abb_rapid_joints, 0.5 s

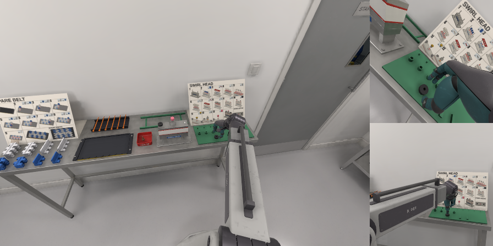R joints 24 86 70 23 -55 -39, 658 -197 58, 0 0 -100, 99 12 0, 44, tips 15 18 122, 24 77 123, 6 77 123, -9 31 78, -18 32 70. Torso joints 680. Base. Head -12 43. Camera 35 153 786, 72 -15 -68, -21 -98 0
MoveAbsJ [24.3,85.6,70.1,22.6,-54.9,-39.4], vmax, fine, tool0;
g_MoveTo 43.7;
Set_thumb [14.7,18.3,121.6];
Set_index [23.8,77.0,123.1];
Set_middle [6.3,77.0,123.0];
Set_ring [-8.6,31.1,78.2];
Set_little [-18.4,32.1,70.3];
Set_torso [680.4];
Set_base [0.0,0.0,0.0];
Set_head [-12.0,43.0];

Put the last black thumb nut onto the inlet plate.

MoveAbsJ [23.9,83.8,75.3,22.8,-53.1,-39.8], vmax, fine, tool0;
g_MoveTo 39.9;
Set_thumb [14.7,20.3,121.6];
Set_index [23.8,74.0,123.1];
Set_middle [6.3,75.0,123.0];
Set_ring [-8.6,31.0,77.8];
Set_little [-18.0,32.3,70.8];
Set_base [0.0,0.1,0.0];
